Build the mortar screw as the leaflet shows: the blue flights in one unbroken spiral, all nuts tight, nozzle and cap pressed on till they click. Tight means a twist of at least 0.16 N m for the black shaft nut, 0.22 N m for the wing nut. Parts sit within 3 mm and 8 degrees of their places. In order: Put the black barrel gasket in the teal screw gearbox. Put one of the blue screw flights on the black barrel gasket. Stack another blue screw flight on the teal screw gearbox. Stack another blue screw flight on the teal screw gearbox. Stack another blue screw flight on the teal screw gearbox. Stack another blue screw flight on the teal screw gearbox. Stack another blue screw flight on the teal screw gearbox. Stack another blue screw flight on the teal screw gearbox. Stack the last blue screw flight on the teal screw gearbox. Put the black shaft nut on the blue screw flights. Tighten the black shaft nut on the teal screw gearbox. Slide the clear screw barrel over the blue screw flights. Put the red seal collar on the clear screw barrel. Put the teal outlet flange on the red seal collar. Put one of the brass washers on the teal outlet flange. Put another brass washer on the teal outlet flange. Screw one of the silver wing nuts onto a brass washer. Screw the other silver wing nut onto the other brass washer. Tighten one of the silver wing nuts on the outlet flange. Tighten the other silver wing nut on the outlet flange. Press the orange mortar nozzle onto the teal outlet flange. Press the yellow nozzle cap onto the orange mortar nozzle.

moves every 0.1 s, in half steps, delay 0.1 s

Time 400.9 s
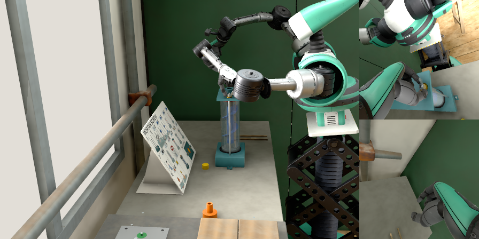C518 R536596753497600500450499587016t515525625i515569625m506544574r490540566l479539559e621547779 L548613672501600500403501474011t519471624i515434625m507456573r490459564l479460558e558587600

L500486500502468500500t495504500m500500501r500501501
L500468500502484500500t498502500i499500500
L491456498500494500500t500499500e501476504
L475454491498496500500t502498500i500501500
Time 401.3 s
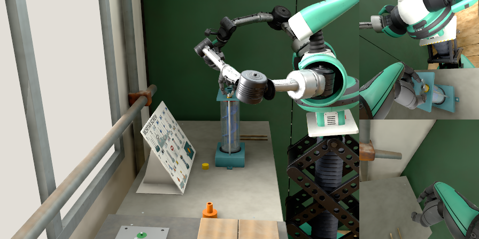C518 R536596753497600500450499587016t515525625i515569625m506544574r490540566l479539559e621547779 L548610672501600500411501454018t513477624i515431625m506456574r490460566l478460559e560587595

L485474471496490501500
L519514438499480504500
L553540412501484506500
L573540399504500507500
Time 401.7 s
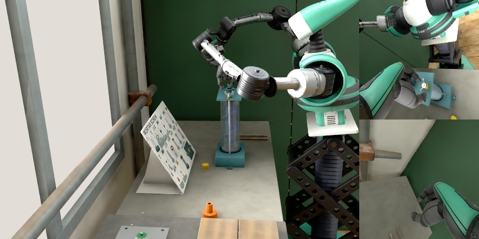C518 R536596753497600500450499587016t515525625i515569625m506544574r490540566l479539559e621547779 L546606666500600499415499447016t515475624i515432625m506456574r490460566l478460559e562585590

L571550410504518507500e572522412
L554582430503532503500e559522437
L533612455500542498500
L516626472499548496500
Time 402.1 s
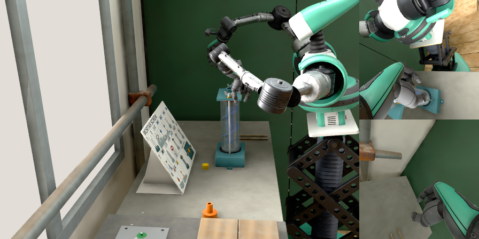C518 R537596752497600500450498587016t515525625i515569625m506544574r490540566l479539559e621547779 L559618648495600502411497454016t515475624i515432625m506456574r490460566l478460559e576590571

L507632484499544494500
L500630492497532495500
L495622497497520497500e487536515
L494610501498514499500e486528518
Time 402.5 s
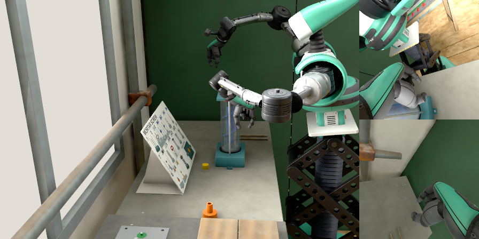C518 R536596753497600500450499587016t515525625i515569625m506544574r490540566l479539559e621547779 L561644644499600502402500482016t515475624i515432625m506456574r490460566l478460559e576599571

L493592504498512499500
L493572504498510499500
L497548503498506499500
L498522500
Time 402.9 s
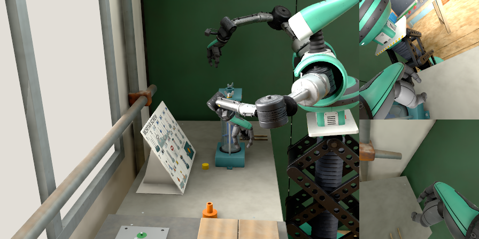C518 R536596753497600500450498587016t515525625i515569625m506544574r490540566l479539559e621547779 L560666644502600500400502491016t515475624i515432625m506456574r490460566l478460559e573605576

hold
hold
hold
Lt500501501i500498501
Lt500509502i500489502m500499510
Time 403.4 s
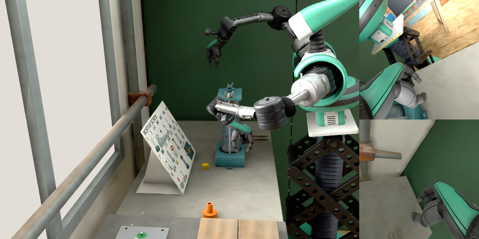C518 R536596753497600500450498587016t515525625i515569625m506544574r490540566l479539559e621547779 L560667644502600499400502492016t515475624i515432625m506456574r490460566l478460559e573606576

Lt500522502i502480502m499487533
Lt500531499i505472500m498459548
Lt500528497i507474498m498447540
Li506483497m501457519
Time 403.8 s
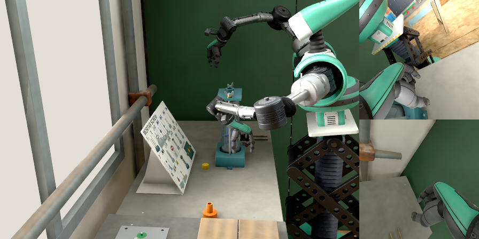C518 R536596753497600500450498587016t515525625i515569625m506544574r490540566l479539559e621547779 L560667644502600499400502492052t515495627i517411628m505445608r490460566l478460559e573606576

Lt500508498m502474502
Li502497499m502486498
hold
L496500491500498500500t500495501i500505501m500507500
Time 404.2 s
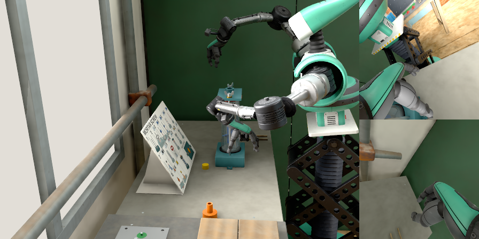C518 R536596753497600500450498587016t515525625i515569625m506544574r490540566l479539559e621547779 L560667644502600499400502492096t515512623i523395624m506398626r490460566l478460559e573606576

L488500474500494500500t500489501i500511501m500513500
L476502450500486500500t500487501i500514501m500513500
L465504428500480500500t500487500i500511500m500511500
L456504408500476502500t500488500i500511500m500512500
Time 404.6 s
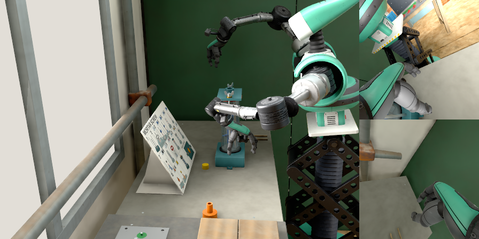C518 R536596753497600500450499587016t515525625i515569625m506544574r490540566l479539559e621547779 L557668639502600500401502487081t515502624i524405626m506407625r490460566l478460559e575605573

L451506394500474502500t500487500i500511500m500512500
L447506387500470500500t500487500i500511500m500512500
L445506387498470500500t500489500i500511500m500510500e528484477
L445506387498470500500t500492500i500505500m500505500e519486485
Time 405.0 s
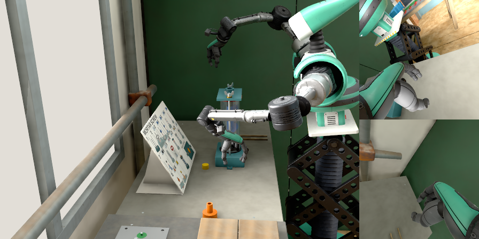C518 R536596753497600500450499587016t515525625i515569625m506544574r490540566l479539559e621547779 L547669619502600500405502468052t515487624i524419626m506421625r490460566l478460559e584603565

L445506387498470500500t500498500i500506500m500504500e512492491
L447506385498470500500t500498500e503498497
L447508385498470500500t500497499i500504499m500503499e493506506
L446508389499472502500t500499500i500501500m500501500e482506512
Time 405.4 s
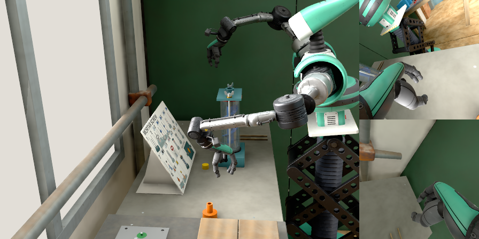C518 R536596753497600500450499587016t515525625i515569625m506544574r490540566l479539559e621547779 L535670595502600500414502449038t515480624i524427626m506427625r490460566l478460559e586601563

L447512393499472502500t500499500
L453520404498476500500
L460526423498480500500m500499500
L472532449498486500500
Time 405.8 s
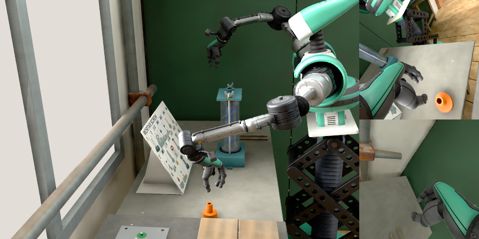C518 R536596753497600500450498587016t515525625i515569625m506544574r490540566l479539559e621547779 L524673573501600501426502432036t515479624i524428626m506428625r490460566l478460559e581603568

L485534471496492501500
L493526489
L498512499
L498504500
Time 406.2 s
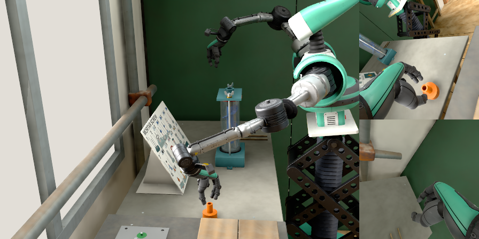C518 R536596753497600500450498587016t515525625i515569625m506544574r490540566l479539559e621547779 L520679565501600500431501427036t515479624i524428626m506427625r490460566l478460559e574608575

hold
hold
hold
hold
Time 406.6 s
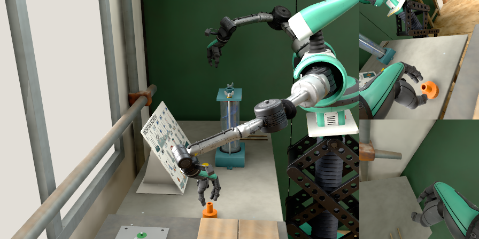C518 R536596753497600500450498587016t515525625i515569625m506544574r490540566l479539559e621547779 L520679566501600499431500428036t515479624i524428626m506427625r490460566l478460559e573608576

L504506501
L506516501
L504530501
L500538502
L500534500
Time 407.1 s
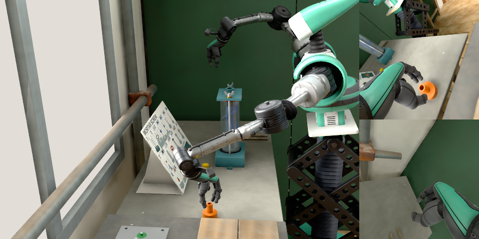C518 R536596753497600500450498587016t515525625i515569625m506544574r490540566l479539559e621547779 L521683566501600499431500428036t515479624i524428626m506427625r490460566l478460559e574609576

L500524500
L500512500
hold
hold
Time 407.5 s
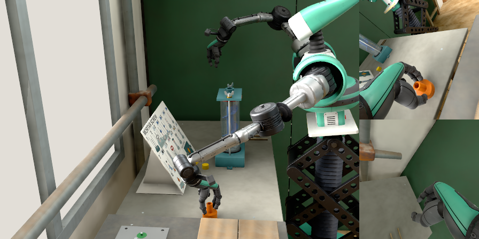C518 R536596753497600500450499587016t515525625i515569625m506544574r490540566l479539559e621547779 L521688566501600499431500428036t515479624i524428626m506427625r490460566l478460559e571613580

Lt500498500i500504500m500502500
Lt500495500i500506500m500505500
Li500506500
Lt500496500i500506500m500505500
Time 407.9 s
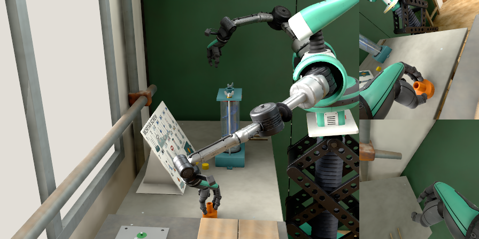C518 R536596753497600500450498587016t515525625i515569625m506544574r490540566l479539559e621547779 L521688566501600499431500428029t515476624i524432626m506430625r490460566l478460559e571613580

Lt500496500i500506500m500505500
Lt500496500i500506500m500505500
Lt500496500i500506500m500505500
Lt500496500i500506499m500505500
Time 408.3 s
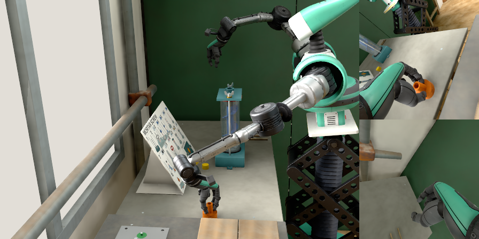C518 R536596753497600500450498587016t515525625i515569625m506544574r490540566l479539559e621547779 L521688566501600499431500428019t515471624i524439626m506436625r490460566l478460559e571613580

Lt500501500i500501499m500505500
Lm500505500
Lt501494498i499504499m500501499
Lt501484496i499508498m500503498r500499498l501500498
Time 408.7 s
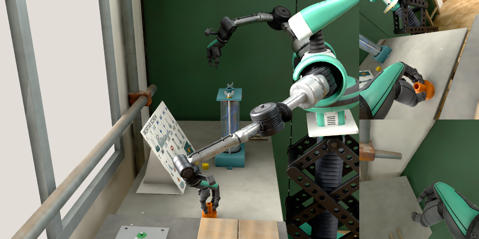C518 R536596753497600500450498587016t515525625i515569625m506544574r490540566l479539559e621547779 L521688566501600499431500428017t515473625i524441625m506441626r490460566l478460559e571613580

Lr500500497
Lt501485496i499508498m500505498l501500497
Lt502485496i498508497m500507497r500500497
Lr500500497l500500498
